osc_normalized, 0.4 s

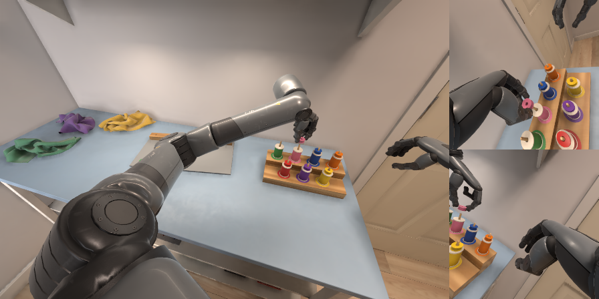R 758 -81 180, 23 44 -87, 71 53 46, 23, tips 17 27 123, 25 66 125, 6 66 125, -14 67 121. L 694 187 169, 3 -2 -100, -95 30 -3, 19, tips 17 -28 124, 25 -65 125, 6 -61 125, -13 -41 62. Base. Head 41 40. Camera 114 56 549, 58 50 -64, 66 -75 0

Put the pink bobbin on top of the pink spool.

[0.000, 0.000, 0.000, 0.000, 0.000, 0.000, 0.53, 0.000, 0.000, 0.000, 0.000, 0.000, 0.000, 0.000, 0.000, 0.000, 0.000, 0.000, 0.000, 0.005, -0.003, -0.049, 0.002, 0.020, -0.001, 0.92, 0.000, 0.000, 0.000, 0.000, 0.000, 0.000, 0.000, 0.000, 0.000, 0.000, 0.000, 0.000, 0.000, 0.000, 0.000, 0.000, 0.000]
